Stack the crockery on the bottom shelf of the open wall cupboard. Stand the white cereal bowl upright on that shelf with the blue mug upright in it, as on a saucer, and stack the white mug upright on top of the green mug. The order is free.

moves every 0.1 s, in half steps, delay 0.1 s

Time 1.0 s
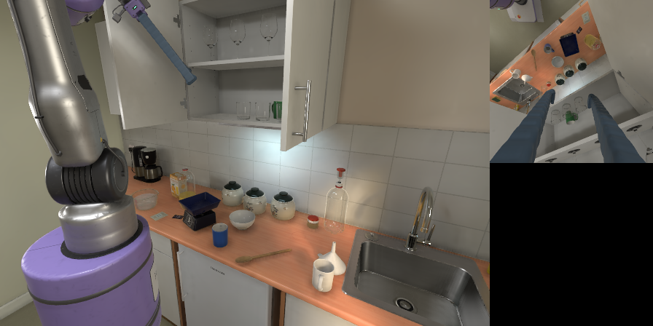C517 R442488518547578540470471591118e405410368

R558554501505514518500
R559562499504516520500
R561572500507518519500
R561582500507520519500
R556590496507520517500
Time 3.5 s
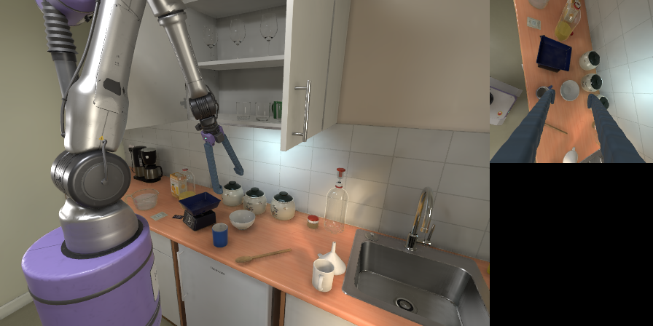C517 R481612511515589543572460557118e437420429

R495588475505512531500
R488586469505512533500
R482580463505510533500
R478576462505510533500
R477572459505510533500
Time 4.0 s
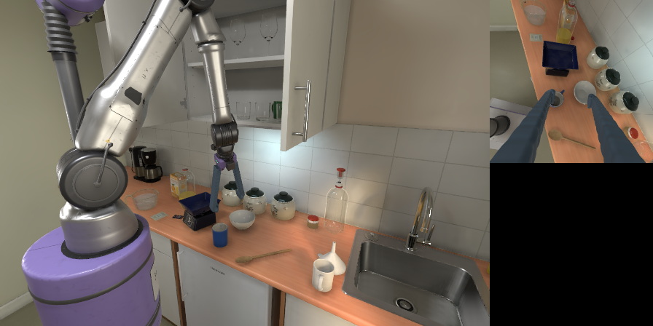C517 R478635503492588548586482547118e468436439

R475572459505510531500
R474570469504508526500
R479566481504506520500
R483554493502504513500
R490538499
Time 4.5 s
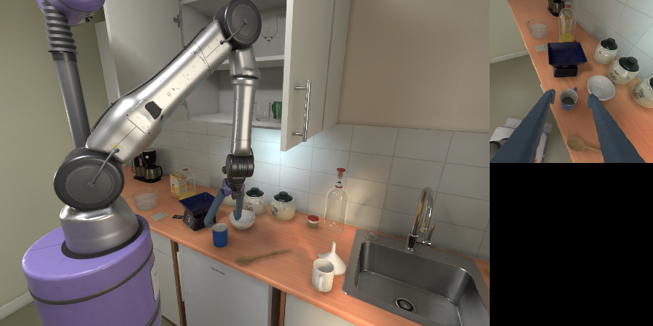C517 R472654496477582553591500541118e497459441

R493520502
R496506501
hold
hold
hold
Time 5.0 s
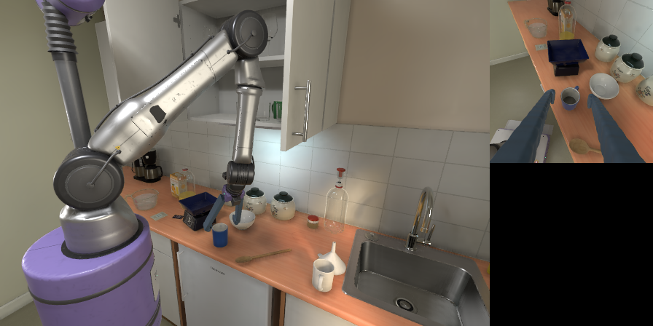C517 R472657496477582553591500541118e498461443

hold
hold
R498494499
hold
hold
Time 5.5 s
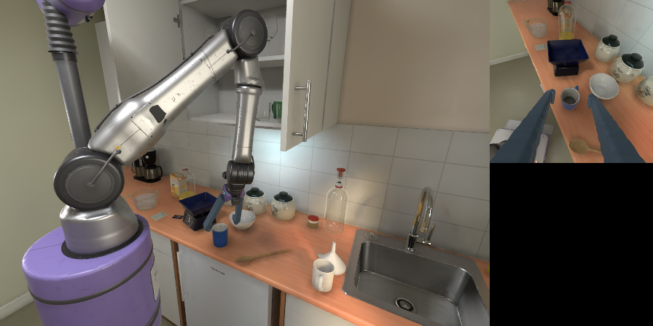C517 R472656496477582552591500541118e498461443

hold
R494508500
R491518503
R486534510
R485546516
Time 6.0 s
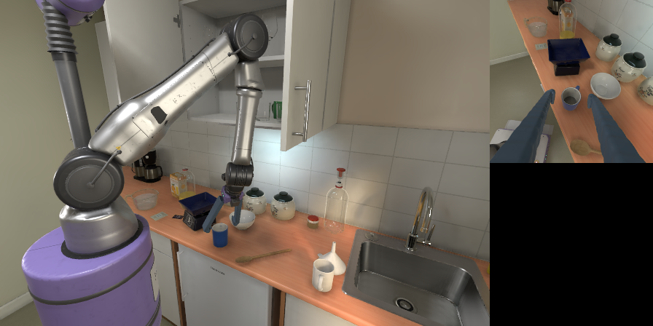C517 R470661497477582552591500541118e500465446

R483548520
R487542521
R489530515
R492520512
hold
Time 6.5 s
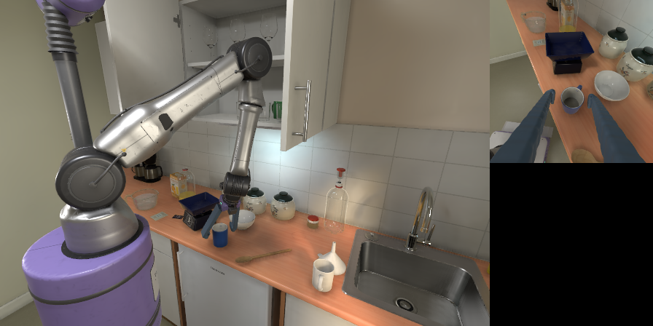C517 R467672502476582552591500541118e503477455

R499500502
hold
R498496499500500500460
R498496499500500500460
R498496499500500500460
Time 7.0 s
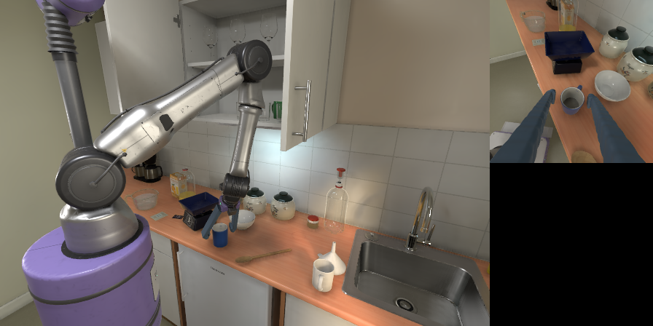C517 R467672502477582552591500541092e503477456

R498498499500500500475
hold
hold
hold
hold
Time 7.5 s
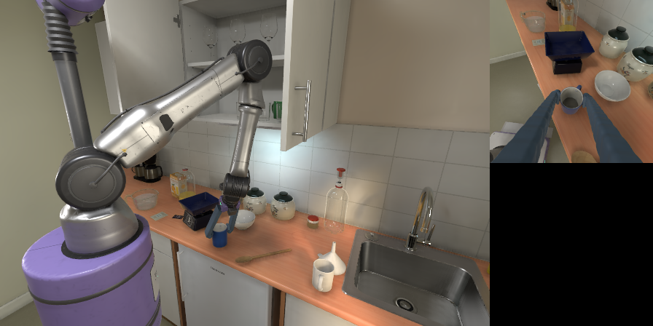C517 R467672502476582552591500541079e503477456

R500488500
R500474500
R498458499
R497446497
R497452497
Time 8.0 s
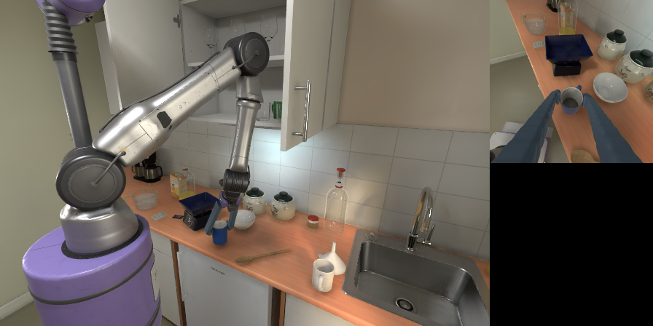C517 R467664503477582552591500541081e499469453

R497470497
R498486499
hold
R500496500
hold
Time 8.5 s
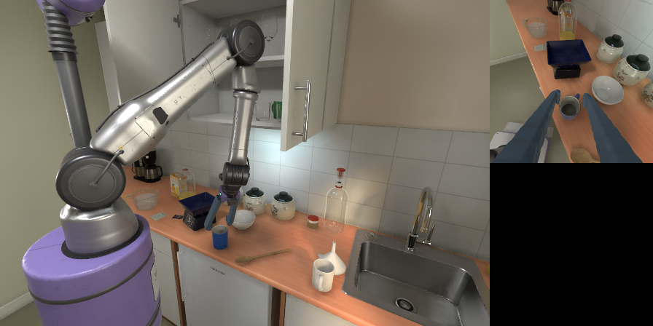C517 R467661502476582552591500541080e497465451

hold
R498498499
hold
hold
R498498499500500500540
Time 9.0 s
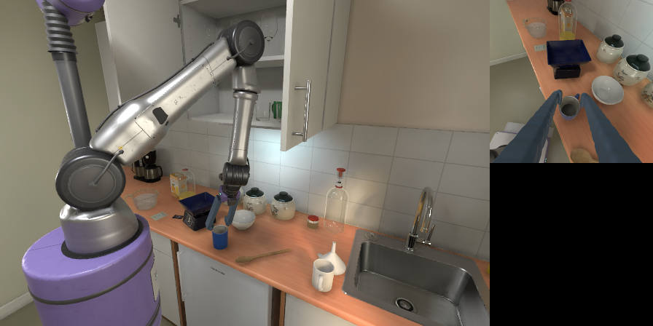C517 R467661502477582552591500541067e497465451

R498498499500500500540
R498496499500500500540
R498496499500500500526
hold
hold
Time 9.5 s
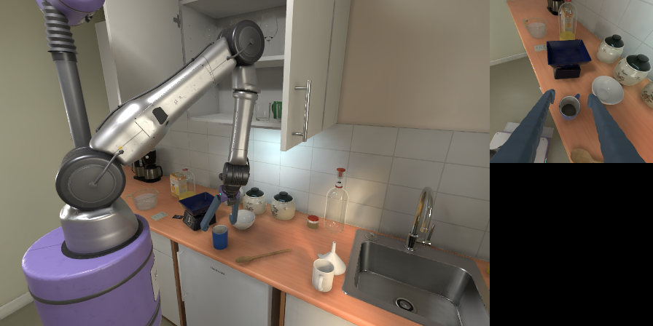C517 R467661502476582552591500541119e497465451

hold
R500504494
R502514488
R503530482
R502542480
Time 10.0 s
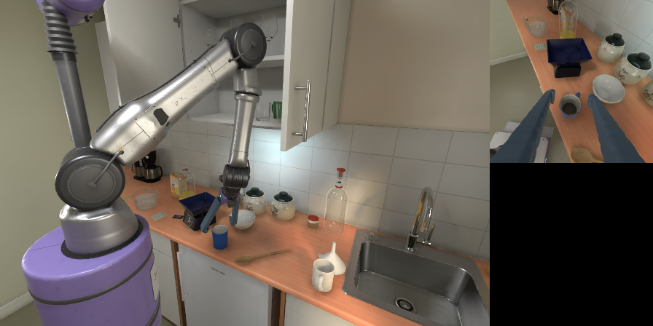C517 R468664500476582552591500541119e500469451

R500542485
R498530493
R499516498
hold
hold
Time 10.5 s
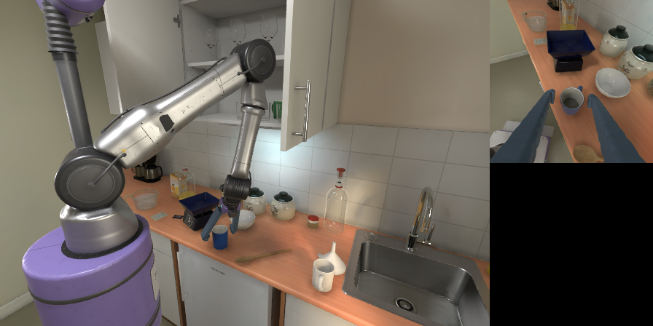C517 R468672498476582552591500541119e506478452

R498496499501500498460
R498498499500500500460
R498498499500500500460
R498498499500500500464
hold
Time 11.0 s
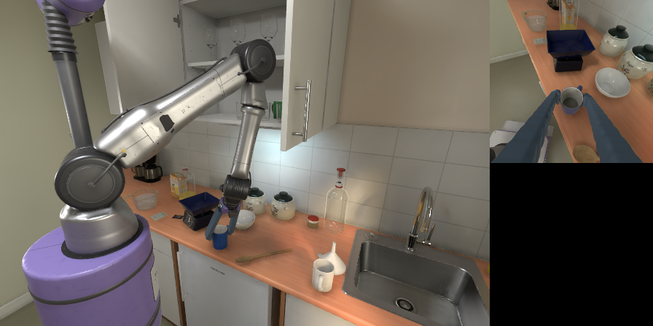C517 R468672498476582552591500541080e506478452

hold
hold
hold
R498486499
R498474499
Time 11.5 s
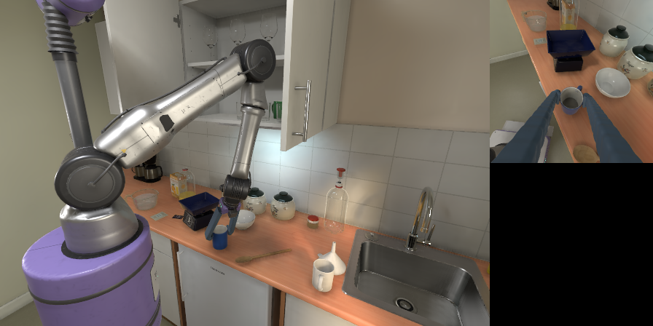C517 R468671499476582552591500541079e506477452

R499458498
R499448498
R501452498
R498466499
R498482499
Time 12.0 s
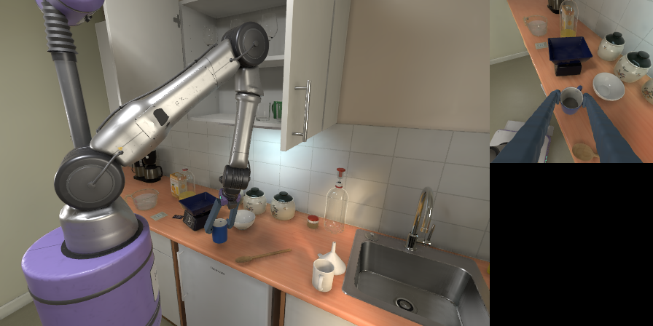C517 R468661498477582552591500541079e499466448

hold
hold
hold
R501484502
R505472510500504500500
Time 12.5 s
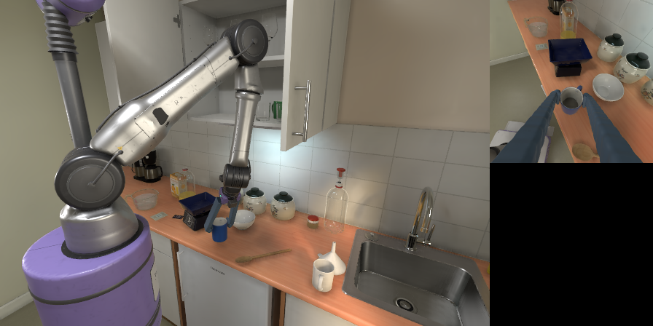C517 R468660499476582553591500541079e498465447

R517466528500508500500
R527464548501514498500
R539458564500520500500
R546456575500524500500
R549468578502522499500
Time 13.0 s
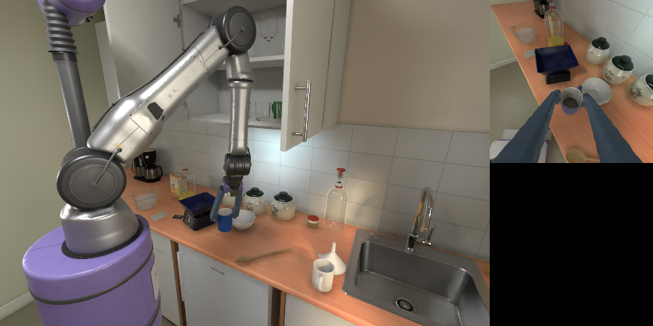C517 R477651512484582554596501527079e486455450

R551482580503522497500
R555496582502522499500
R556500582502522499500
R549500572502516499500
R539500558502510499500
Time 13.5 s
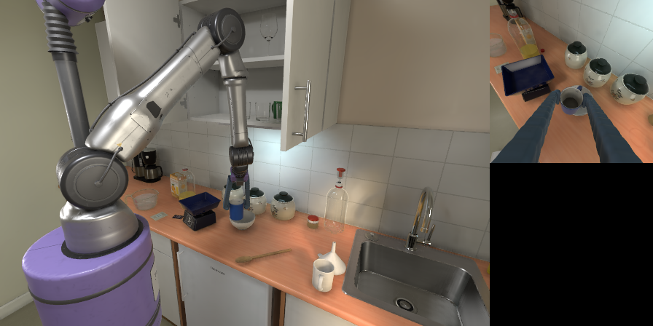C517 R491650534494582556600501510079e481456459

R528500540502506499500
R518500524
R507498512
hold
hold
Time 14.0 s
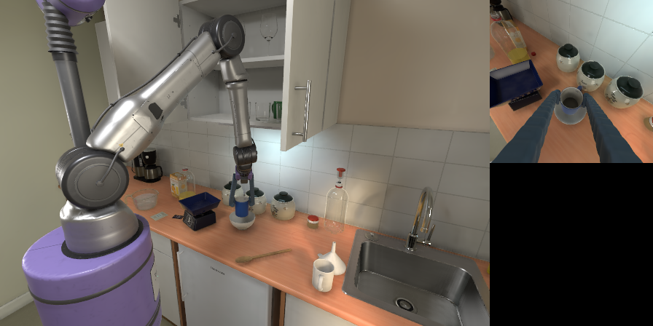C517 R495651540495582557600501507079e481458462

hold
R499506498
R499518496
R501532496
R499544496
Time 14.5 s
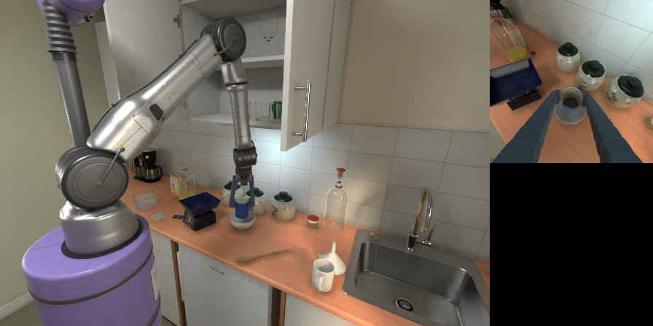C517 R496655540495582557600501507079e483462464

R499550498
R499548498
R499534498
R498522499
R496514499
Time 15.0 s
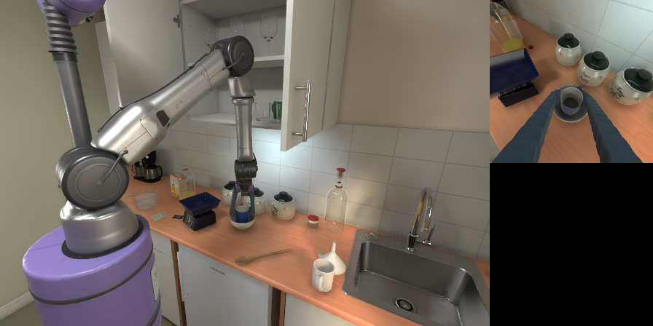C517 R496667540495582557600500507079e489473469

R498508499
R499502498
hold
hold
hold
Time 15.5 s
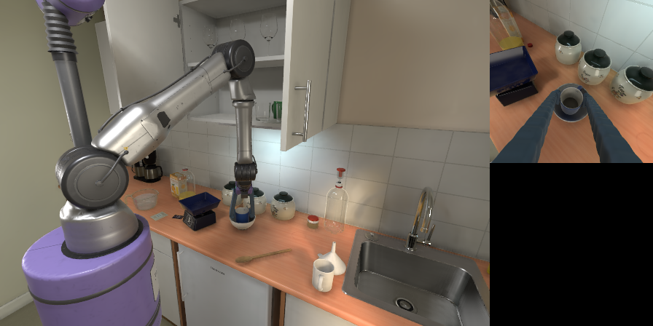C517 R496669540496582558600500507079e490474470

R498498499500500500513
hold
hold
hold
R498494499
R498486499502498501500
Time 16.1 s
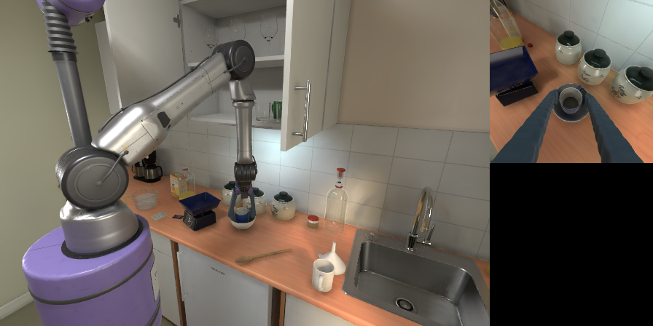C517 R496669540496582558600500507092e490474470

R499478498506496500500
R499476498516492501500
R498478499522490503540
R498486499522490505540
R498490499516492503540
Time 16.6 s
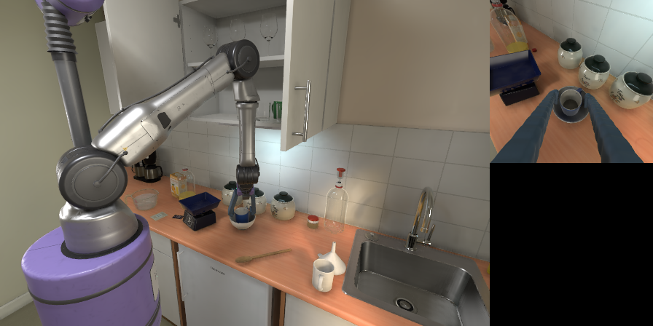C517 R496664540492575566599500513098e498478464

R498492499510496501540
R498496499504498501540
R498498499500500500540
R500498500500500500524
hold
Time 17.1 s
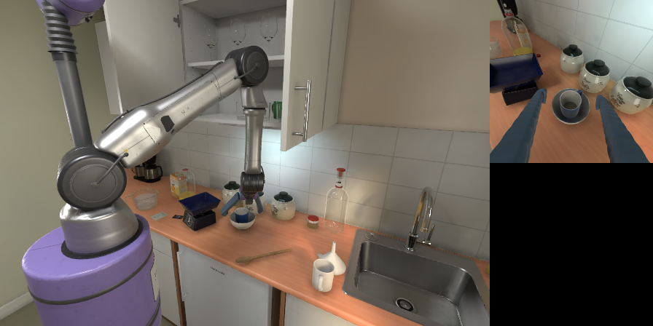C517 R496664540489571570599500516183e501480462

R499496498
hold
hold
R497508503
R498522508
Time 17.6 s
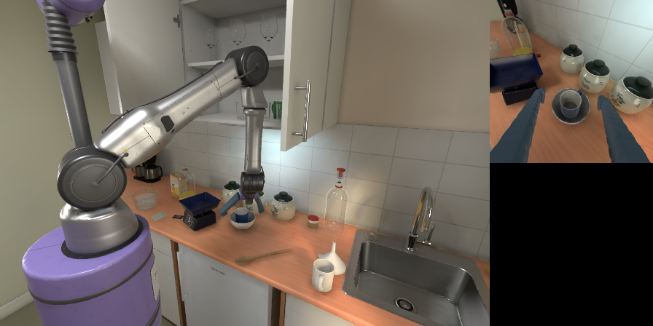C517 R496664540489571570599500516185e501481462

R498540512
R497548510
R498542506
R498528501
R498512499
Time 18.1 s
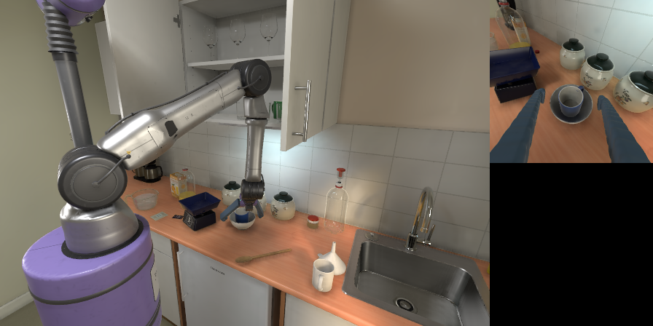C517 R496675542488571570599500516185e505492467

R498502499
hold
R498496499500500500460
R498496499500500500460
R498496499500500500460
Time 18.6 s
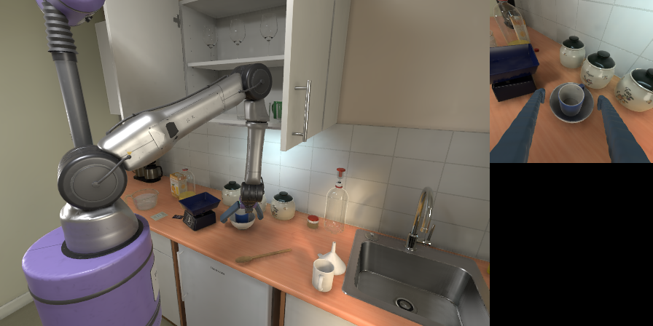C517 R495676542489571570599500516170e505492467

R498496499500500500480
hold
hold
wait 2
R498486499
R498474499
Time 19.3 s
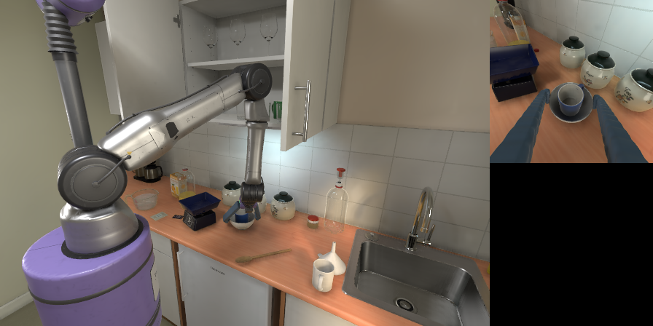C517 R495676542489571570599500516153e505492467

R498456499
R497446497
R497448495
R499462498
R500478500
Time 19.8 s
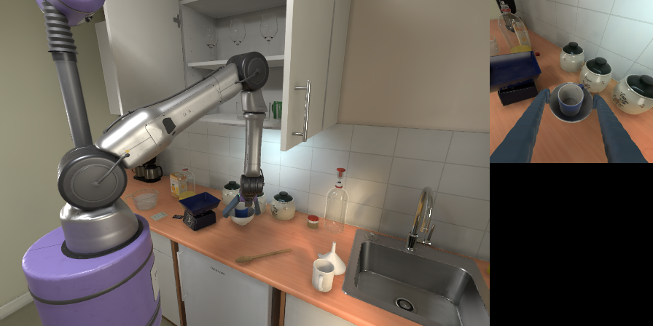C517 R495666542489571570599500516153e501482464

hold
hold
hold
R497482497
R497468497
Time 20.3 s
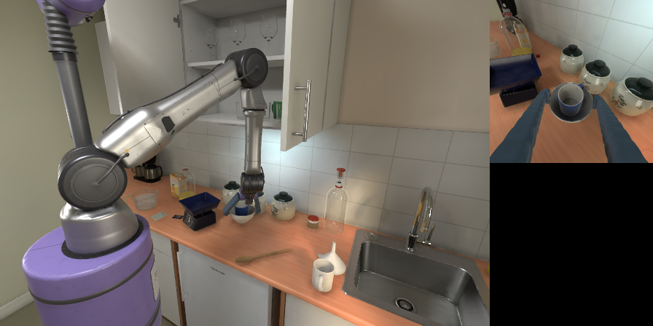C517 R495665542488570570599500516153e500481463

R494450494
R490434491500496500500
R486414490
R481400488500494500500
R472392487500494500500
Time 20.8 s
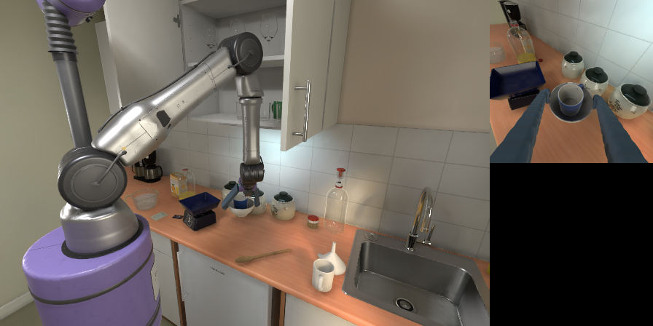C517 R493649541487571570598501517153e491464456

R467390490500494500500
R466390496
R463392497502494501500
R461392498
R461392497502496501500
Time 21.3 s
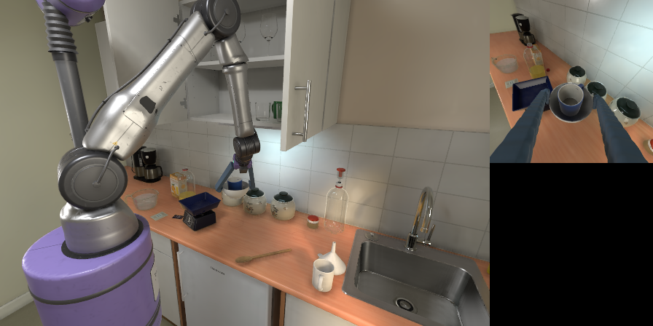C517 R485621539484571569598500522153e472440444

R459394496502496501500
R457394497
R459394498502496501500
R457394497
R457394497
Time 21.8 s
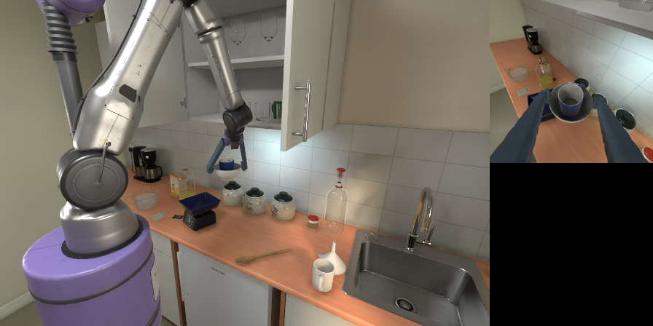C517 R474594539483571568597501524153e449423429

R456396499502498501500
R454396499
R456396501502496501500
R457394504
R456394506
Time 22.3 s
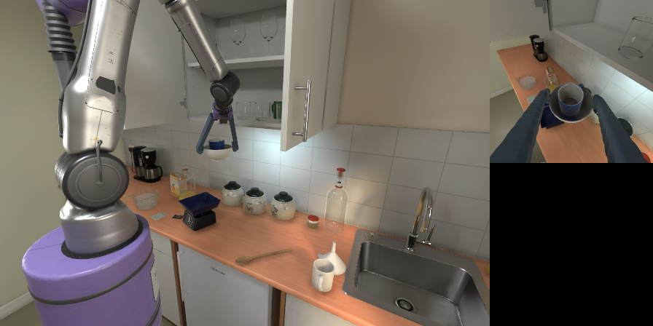C517 R462567539482571568597500526153e426413412

R459394511
R460394515
R467394525
R472398535
R478402550504498501500
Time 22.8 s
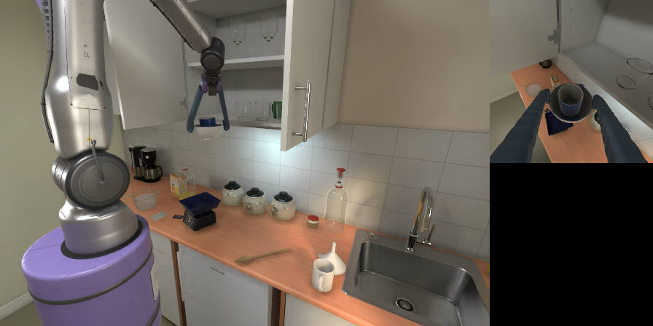C517 R452540543482572567597500526153e412410399

R485408562
R492418573
R501428584
R514444592
R523460597
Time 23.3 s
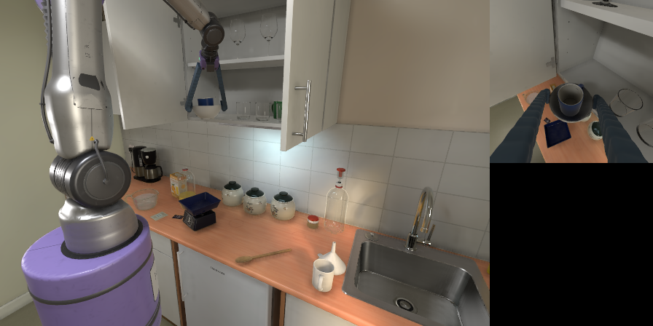C517 R450520562481572566596501527153e415411407

R530478599506504500500
R532490600
R523500597504504499500
R513506594504504499500
R500508582
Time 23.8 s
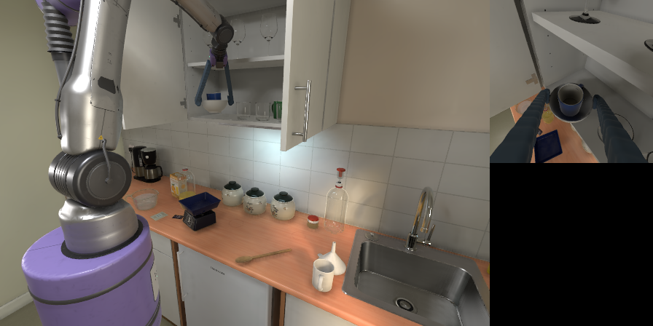C517 R458518589482572567597501526153e425417428

R490506562
R488502540
R490502524502502501500
R493500510
hold
